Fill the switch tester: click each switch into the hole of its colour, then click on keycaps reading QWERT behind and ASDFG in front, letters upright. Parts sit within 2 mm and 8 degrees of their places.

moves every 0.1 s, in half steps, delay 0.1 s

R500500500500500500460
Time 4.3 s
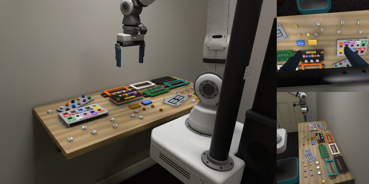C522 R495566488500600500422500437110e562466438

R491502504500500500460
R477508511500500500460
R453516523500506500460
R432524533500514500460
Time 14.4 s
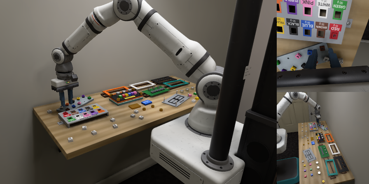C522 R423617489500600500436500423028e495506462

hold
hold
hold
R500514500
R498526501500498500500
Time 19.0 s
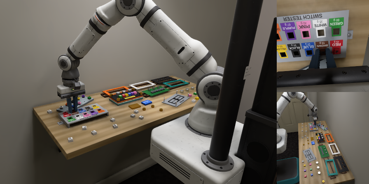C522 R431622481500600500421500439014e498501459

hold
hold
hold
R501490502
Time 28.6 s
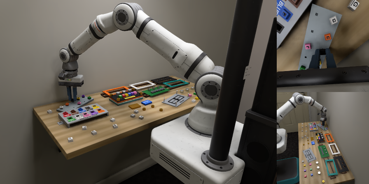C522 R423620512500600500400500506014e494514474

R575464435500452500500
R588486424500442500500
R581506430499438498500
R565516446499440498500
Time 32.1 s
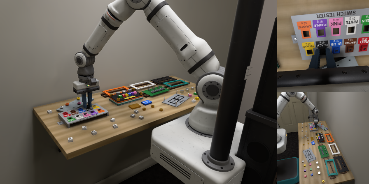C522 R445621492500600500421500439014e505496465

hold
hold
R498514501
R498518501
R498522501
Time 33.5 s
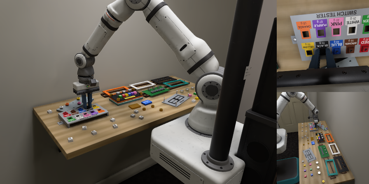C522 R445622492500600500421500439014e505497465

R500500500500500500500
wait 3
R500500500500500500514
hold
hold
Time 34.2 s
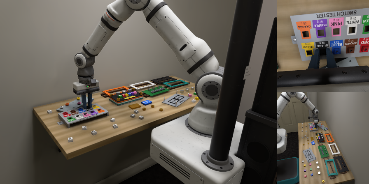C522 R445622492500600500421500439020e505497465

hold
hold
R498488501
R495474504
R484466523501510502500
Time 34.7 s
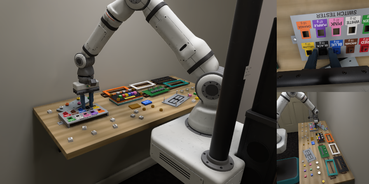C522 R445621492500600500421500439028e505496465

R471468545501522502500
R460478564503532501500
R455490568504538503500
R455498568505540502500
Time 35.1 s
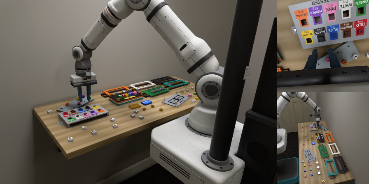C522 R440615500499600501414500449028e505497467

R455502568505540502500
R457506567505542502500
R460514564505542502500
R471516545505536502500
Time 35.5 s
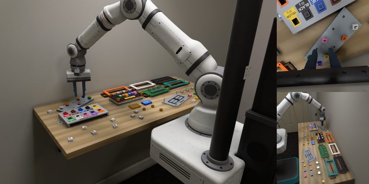C522 R431615514499600504403500476028e500506473

R484518523503528501500
R496510506503518501500
hold
hold
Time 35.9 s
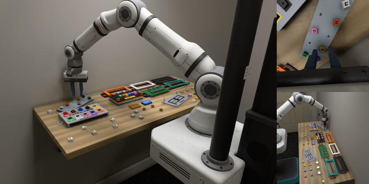C522 R427618520500600506400500497028e497513476

R500498500
hold
R500504500
R502518499500502500500
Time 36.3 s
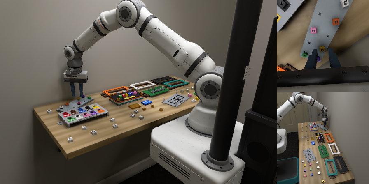C522 R427618520500600507400500497028e497512476

R503526501
R501526502
R500518500
hold
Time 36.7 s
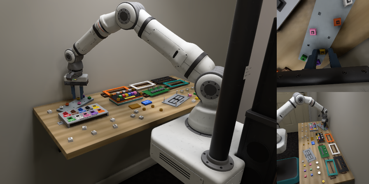C522 R427623521500600507400500498028e496514477

hold
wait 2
R500500500500500500472
hold
hold
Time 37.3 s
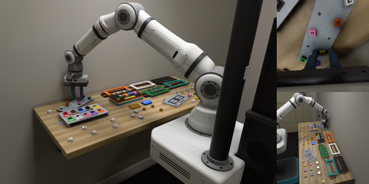C522 R427624520500600507400500498028e495515477

hold
hold
hold
R500498500
R500486500
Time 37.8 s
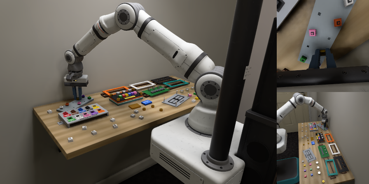C522 R427624520500600507400500498014e495515477

R504470498
R519454484500490500500
R539450466500478500500
R555460449500468500500
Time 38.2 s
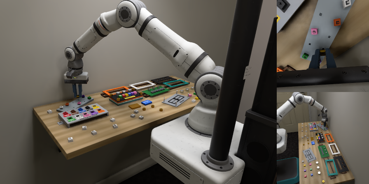C522 R428619519500600507400500496014e497511476

R564476440500462500500
R568492438499460498500
R570500437499458498500
R565512442499458498500
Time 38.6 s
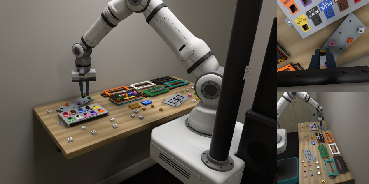C522 R441613508498600507404500471014e506497469

R559520447500458500500
R539522466500464500500
R518520482500470500500
R505512496499482498500
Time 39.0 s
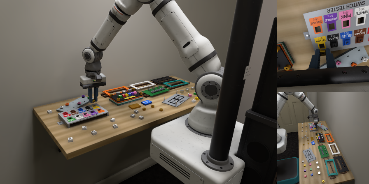C522 R452616498496600506416500445014e512490465

hold
hold
R500508500500500500500
R499518503500498500500
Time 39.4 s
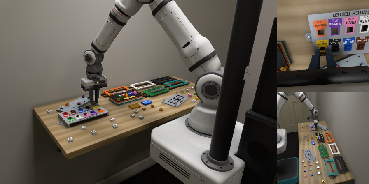C522 R453618497496600505421500439014e511491465

R501520502
R501516502
R502516499
R500520500500500500500
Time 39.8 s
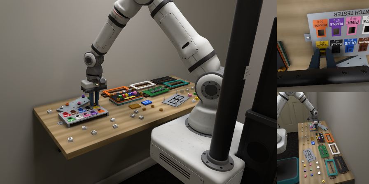C522 R453620498496600505422500438014e510492466

R500522500
R499520503
R499522503
R499524503
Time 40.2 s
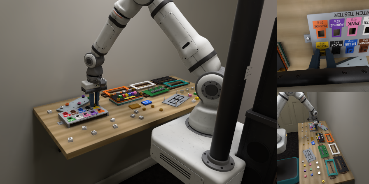C522 R453621498495600506422500438014e510493466

hold
R499520503
R499514503
R499508503
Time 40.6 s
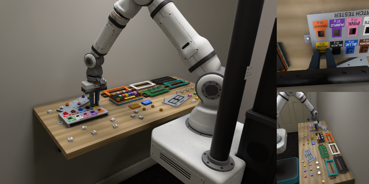C522 R453621498496600505422500438014e509493466

hold
R499506503
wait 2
R499512503
R499516503
R499518503
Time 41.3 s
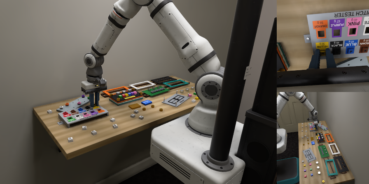C522 R453621498496600505422500438014e509493466

R499522503
R499524503
R499526503
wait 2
R499516503
R499508503
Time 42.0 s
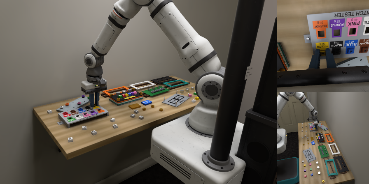C522 R453621498496600505422500438014e509493466

hold
R499506503
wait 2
R499514503
R499522503
R499526503
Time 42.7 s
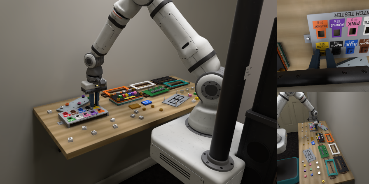C522 R453621498496600505422500438014e509493466

R499528503
R499532503
R499534503
hold
R499532503
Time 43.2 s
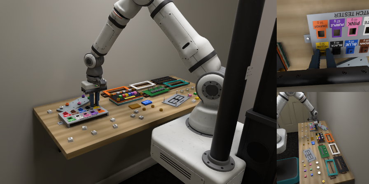C522 R453621498496600505422500438014e509493466

R499522503
R499510503
R499508503
R499506503
hold
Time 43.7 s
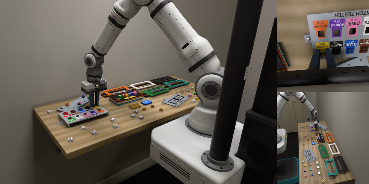C522 R453621498496600505422500438014e509493466

hold
R500500500500500500500
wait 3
R500500500500500500514
hold
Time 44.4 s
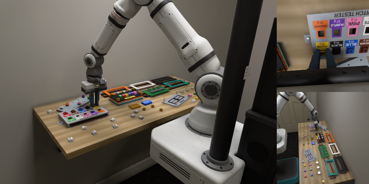C522 R453621498496600505422500438014e510493466

hold
hold
hold
hold
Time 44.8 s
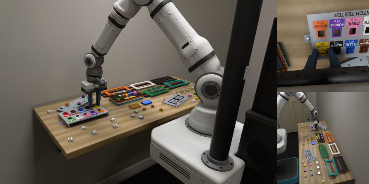C522 R453621498496600505422500438028e509493466

R498494501497500499500
R497478504493500495500
R502468508490500494500
R516478515
R524496517
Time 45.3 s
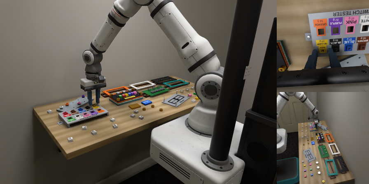C522 R453618498499600501422500438028e510492466

R517512512
R504520505
R500524500
R500524500
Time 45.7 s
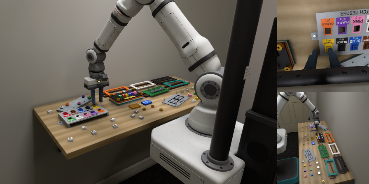C522 R456619501499600500422499438028e511493468

R502532499
R500534500501500497500
R500536500
hold
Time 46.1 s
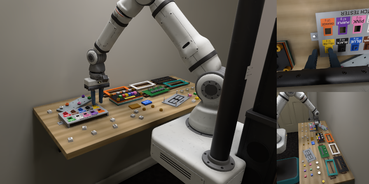C522 R456619501498600500422498438028e511493469

hold
R500512500
R499492503
R494480510
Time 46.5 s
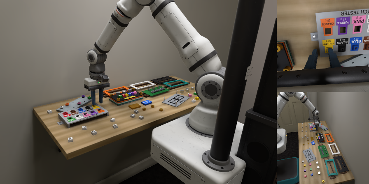C522 R456619501498600499422498438028e511493469

R486472522
R474478543502494499500
R463486560500488500500
R456494570500482500500
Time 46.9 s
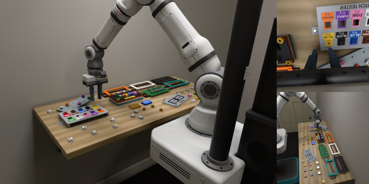C522 R453615505500600500422500437028e512493470

R457500572500480500500
R458508569502478499500
R462514563500480500500
R474518542500482500500
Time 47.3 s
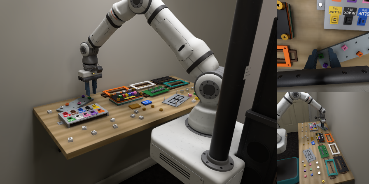C522 R444615519500600500432500427028e507501477

R487516520500486500500
R497510504
hold
R500500500501500502500
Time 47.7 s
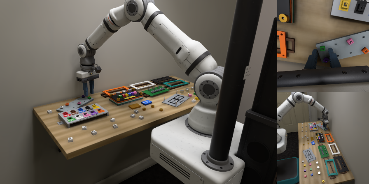C522 R441618525500600499439500421028e504507481

hold
hold
R500512500
R500524500500498500500
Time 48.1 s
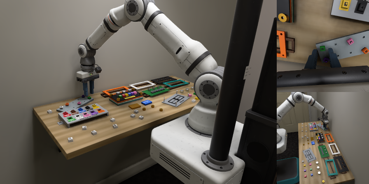C522 R441618525500600500439500421028e504507481

R500528500
R500522500
hold
R500504500
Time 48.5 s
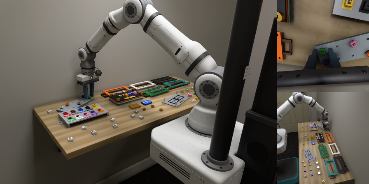C522 R441623525500600500440500420028e503509482

hold
hold
R500498500500500500472
hold
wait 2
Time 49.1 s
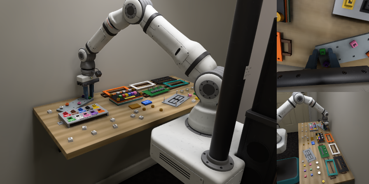C522 R441623525500600500440500420021e502510482

hold
hold
R500492500
R502476499
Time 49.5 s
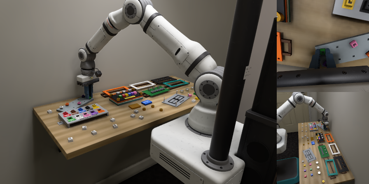C522 R441623525500600500440500420013e502510482

R498460483500502500500
R494450452500506500500
R486456416502510499500
R481470383500512500500
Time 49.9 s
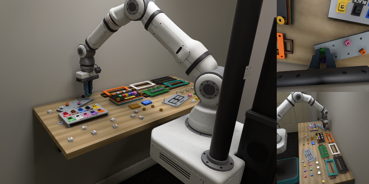C522 R440617521499600500439500421013e504505478

R479488364500514500500
R478498357498514501500
R478500357498514501500
R479502361497514499500
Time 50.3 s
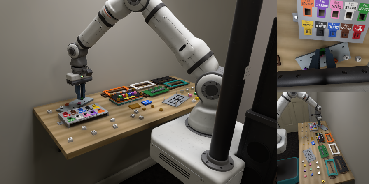C522 R436613496500600501431500427013e504497464

R482508375499514498500
R485518401500514500500
R491522435498514501500
R496522469498512501500
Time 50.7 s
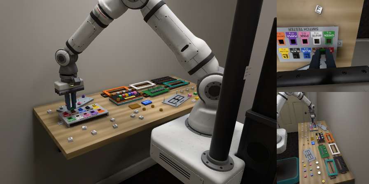C522 R432614471500600501425501434013e501495452

R497514490
R499508498500502500500
hold
hold
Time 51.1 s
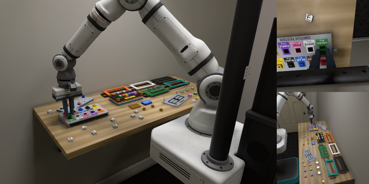C522 R432618466500600500421500439013e499497450

hold
R500506500
R500512500
R500518500
R500516500
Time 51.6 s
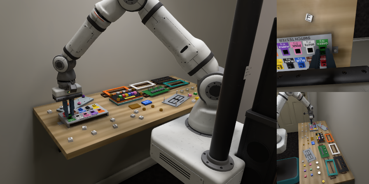C522 R432619466500600500421500439013e499497451

R500518500
R500522500500502500500
R500522500
R500520500
